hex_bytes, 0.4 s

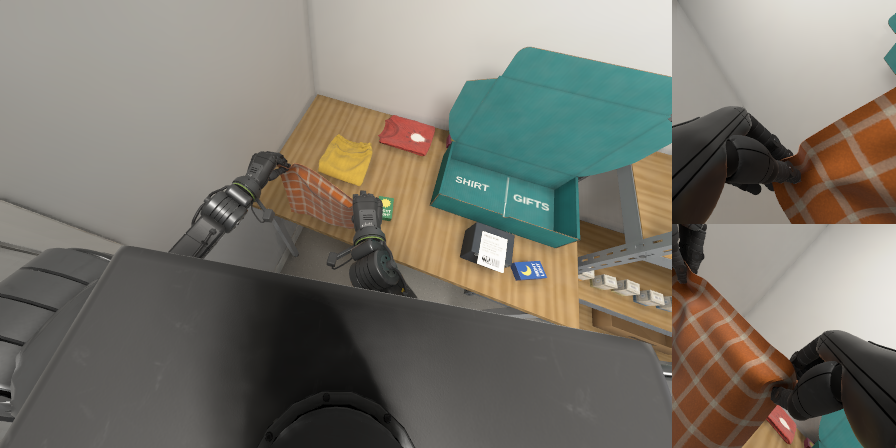R 53 489 270, -1 79 62, -1 -62 79, 0, tips 13 39 102, 17 48 105, 3 45 104, -11 42 102, -23 43 91. L -132 478 379, 40 71 59, -21 69 -69, 0, tips 13 -34 106, 18 -41 105, 7 -40 107, -10 -38 102, -23 -40 92. Base. Camera 1538, 0 91 41, 100 0 0

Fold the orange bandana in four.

7C981D8A783E7A9868FFF8008008008008008008008008008008008008008008007E08148797AD8057EDFFF800800800800800800800800800800800800800800800800800800
